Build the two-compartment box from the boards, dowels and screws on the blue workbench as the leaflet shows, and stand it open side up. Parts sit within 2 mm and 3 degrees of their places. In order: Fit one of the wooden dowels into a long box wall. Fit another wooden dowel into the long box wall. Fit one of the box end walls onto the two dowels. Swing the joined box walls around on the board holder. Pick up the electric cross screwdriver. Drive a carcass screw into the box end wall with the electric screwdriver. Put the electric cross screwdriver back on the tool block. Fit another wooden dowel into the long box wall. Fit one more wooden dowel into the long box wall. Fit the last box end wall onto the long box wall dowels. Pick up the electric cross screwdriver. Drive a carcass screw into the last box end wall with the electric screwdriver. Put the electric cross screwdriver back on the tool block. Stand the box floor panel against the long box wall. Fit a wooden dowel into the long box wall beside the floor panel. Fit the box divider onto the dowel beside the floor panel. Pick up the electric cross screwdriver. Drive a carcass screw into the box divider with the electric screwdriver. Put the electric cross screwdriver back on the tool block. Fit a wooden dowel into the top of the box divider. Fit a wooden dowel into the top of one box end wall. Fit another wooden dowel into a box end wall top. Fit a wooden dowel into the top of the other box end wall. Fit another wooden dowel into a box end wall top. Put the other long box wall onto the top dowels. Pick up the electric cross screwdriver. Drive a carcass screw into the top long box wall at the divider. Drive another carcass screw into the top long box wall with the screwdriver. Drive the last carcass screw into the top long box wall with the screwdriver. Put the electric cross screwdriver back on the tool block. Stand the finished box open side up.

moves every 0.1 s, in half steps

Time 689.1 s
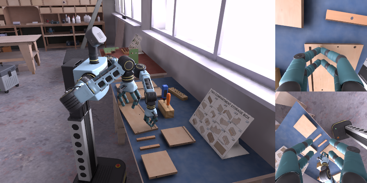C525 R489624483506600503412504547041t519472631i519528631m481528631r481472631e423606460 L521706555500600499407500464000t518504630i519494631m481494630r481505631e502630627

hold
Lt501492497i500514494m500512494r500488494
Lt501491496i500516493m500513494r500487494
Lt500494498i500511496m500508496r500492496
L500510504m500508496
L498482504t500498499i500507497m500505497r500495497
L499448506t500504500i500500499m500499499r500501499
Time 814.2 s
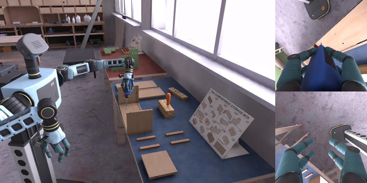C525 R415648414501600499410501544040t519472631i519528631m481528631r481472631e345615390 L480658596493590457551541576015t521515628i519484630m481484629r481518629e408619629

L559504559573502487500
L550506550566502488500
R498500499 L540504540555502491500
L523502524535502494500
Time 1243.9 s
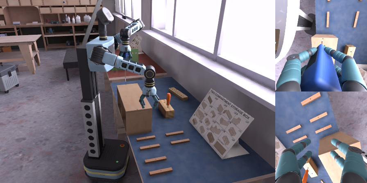C525 R517651527500600500401500515050t519466631i519533631m481533631r481467631e443574537 L473615644496600499597504524015t521514628i519483630m481483630r481516629e499555718

hold
L497514510
L499528511
L500528509
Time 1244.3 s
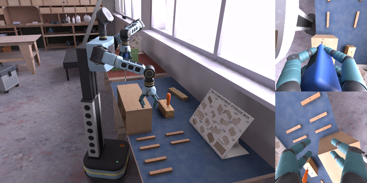C525 R516651528500600500401500515050t519466631i519533631m481533631r481467631e443574537 L473617645496600499597504524015t521514628i519483630m481483630r481516629e499555718

L500516504499500502500
L498504504
hold
hold
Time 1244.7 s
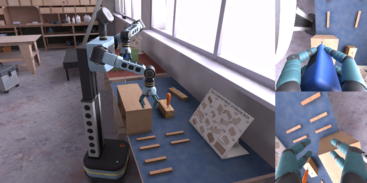C525 R516651528500600500401500515050t519466631i519533631m481533631r481467631e443574537 L473619645495600499597505524015t521514628i519483630m481483630r481516629e500556719

hold
hold
L501506503
L501514503
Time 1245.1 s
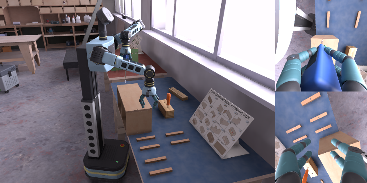C525 R516651528500600500401500515050t519466631i519533631m481533631r481467631e443574537 L473620645495600499597505524015t521514628i519483630m481483630r481516629e500556719

L500518504
L500516504
L498512504
L498510504
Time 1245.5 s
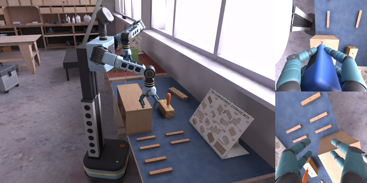C525 R516651528500600500401500515050t519466631i519533631m481533631r481467631e443574537 L474623645495600499597505523015t521514628i519483630m481483630r481516629e501557718

L498510504
L498510504
hold
hold
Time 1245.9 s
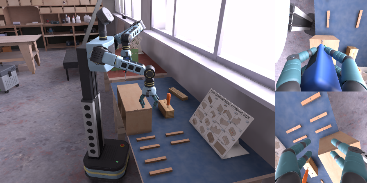C525 R516651528500600500401500515050t519466631i519533631m481533631r481467631e443574537 L474625645495600499597505524015t521514628i519483630m481483630r481516629e501558718

hold
hold
L498510504
L498520504
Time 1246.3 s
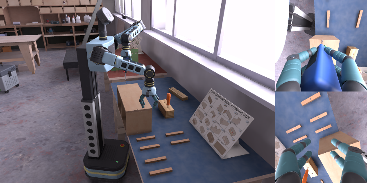C525 R516651528500600500401500515050t519466631i519533631m481533631r481467631e443574537 L474626645495600499597505524015t521514628i519483630m481483630r481516629e501558718

hold
L498510504
hold
hold
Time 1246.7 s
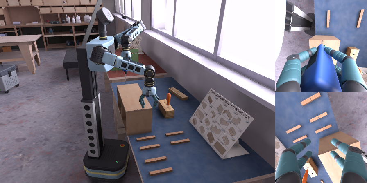C525 R516651528500600500401500515050t519466631i519533631m481533631r481467631e443574537 L474627645495600499597505524015t521514628i519483630m481483630r481516629e502559718

hold
L497508501
L497512501
L496516503
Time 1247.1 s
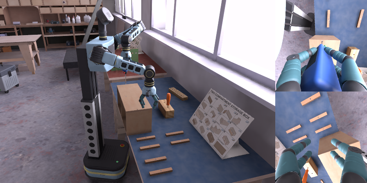C525 R516651528500600500401500515050t519466631i519533631m481533631r481467631e443574537 L474627645495600498597505524015t521514628i519483630m481483630r481516629e502559717

L498518504
hold
hold
L498518504500502500500
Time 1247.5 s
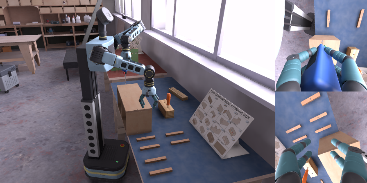C525 R516651528500600500401500515050t519466631i519533631m481533631r481467631e443574537 L474628645495600498597505524015t521514628i519483630m481483630r481516629e502559717

L498518504
hold
L498518504
hold
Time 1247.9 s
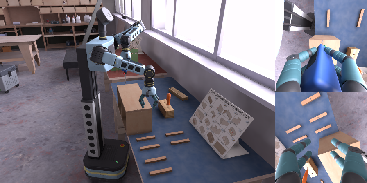C525 R516651528500600500401500515050t519466631i519533631m481533631r481467631e443574537 L474628645495600498597505524015t521514628i519483630m481483630r481516629e502559717

hold
L498518504
hold
L498518504
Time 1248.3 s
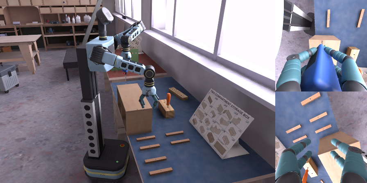C525 R516651528500600500401500515050t519466631i519533631m481533631r481467631e443574537 L474628645495600498597505524015t521514628i519483630m481483630r481516629e502559717

hold
L498518504
hold
L498518504
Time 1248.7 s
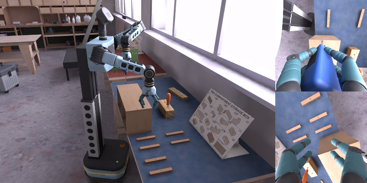C525 R516651528500600500401500515050t519466631i519533631m481533631r481467631e443574537 L474629645495600498597505524015t521514628i519483630m481483630r481516629e502559717

L498518504
L498518504
hold
L498518504
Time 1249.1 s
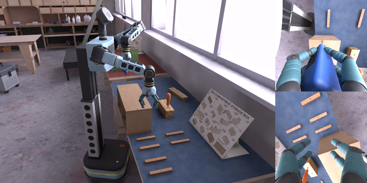C525 R516651528500600500401500515050t519466631i519533631m481533631r481467631e443574537 L474629645496600498597505524015t521514628i519483630m481483630r481516629e502559717

L498518504
L498518504
L498518504
L498518504
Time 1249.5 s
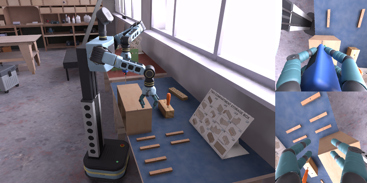C525 R516651528500600500401500515050t519466631i519533631m481533631r481467631e443574537 L473630645496600498597505524015t521514628i519483630m481483630r481516629e502559717

L498518504
L498518504
L498518504
L498518504
